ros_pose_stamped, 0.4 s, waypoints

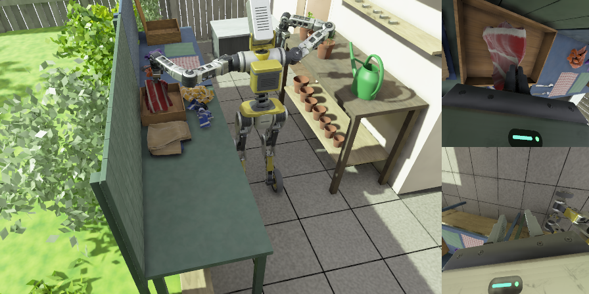R 385 -251 1135, 26 -1 -97, -91 -34 -24, 40. L 182 672 1065, 34 14 -93, 94 0 34, 4. Base. Camera -1727 569 2112, 74 -12 -66, -19 -98 -3
right_pose: {position: {x: 0.3846, y: -0.2508, z: 1.1353}, orientation: {x: -0.811, y: 0.570, z: -0.109, w: 0.072}}
right_gripper: {position: 0.0401}
left_pose: {position: {x: 0.1824, y: 0.6723, z: 1.0651}, orientation: {x: 0.684, y: 0.705, z: 0.171, w: 0.074}}
left_gripper: {position: 0.0036}
base: {forward: 0.0000, left: 0.0000, turn_left: 0.000}

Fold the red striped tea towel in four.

right_pose: {position: {x: 0.3849, y: -0.2502, z: 1.1346}, orientation: {x: -0.808, y: 0.574, z: -0.109, w: 0.072}}
left_pose: {position: {x: 0.2100, y: 0.6568, z: 1.1151}, orientation: {x: 0.688, y: 0.709, z: 0.155, w: 0.019}}
left_gripper: {position: 0.0061}
